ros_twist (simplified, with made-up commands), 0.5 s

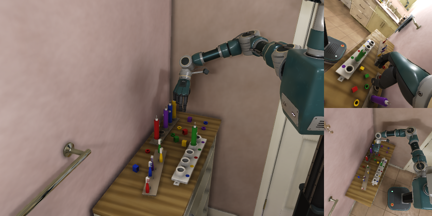R 405 -463 1060, -1 1 -100, 26 97 0, 40, tips 15 19 125, 24 74 125, 7 74 125, -10 40 66, -21 39 59. Base. Camera 489 792 1703, 2 -89 -46, -100 -3 1

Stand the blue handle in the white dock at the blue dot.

twist: {linear: {x: 0.072, y: -0.145, z: -0.003}, angular: {x: -0.02, y: 0.00, z: -0.95}}
gripper: {position: 0.040}
thumb: {thumb_x: 0.000, thumb_y: 0.000, thumb_z: 0.000}
index: {index_x: 0.000, index_y: 0.000, index_z: 0.000}
middle: {middle_x: 0.000, middle_y: 0.000, middle_z: 0.000}
ring: {ring_x: 0.000, ring_y: 0.000, ring_z: 0.000}
little: {little_x: 0.000, little_y: 0.000, little_z: 0.000}
cmd_vel: {linear: {x: 0.000, y: 0.000}, angular: {z: 0.000}}
